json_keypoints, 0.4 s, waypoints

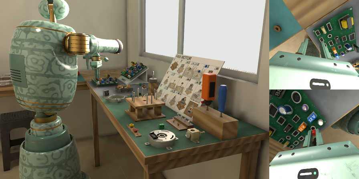R 483 76 71, -1 0 -100, -87 -49 1, 13. L 554 229 116, -1 0 -100, 26 -97 0, 41. Base. Camera -651 -1222 389, 75 62 -24, 63 -77 -1
{"right": {"points": [484.4, 76.6, 190.9, 497.8, 84.5, 70.7, 468.9, 68.3, 71.0]}, "left": {"points": [554.6, 229.2, 236.0, 561.7, 200.1, 115.9, 546.0, 258.7, 116.1]}, "base": [0.0, 0.0, 0.000]}

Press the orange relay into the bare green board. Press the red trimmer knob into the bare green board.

{"right": {"points": [486.5, 80.0, 181.3, 494.8, 85.3, 61.3, 477.3, 75.5, 61.3]}, "left": {"points": [556.4, 240.8, 239.3, 561.8, 212.3, 119.0, 550.2, 271.8, 119.6]}, "base": [-0.1, 0.2, 0.000]}
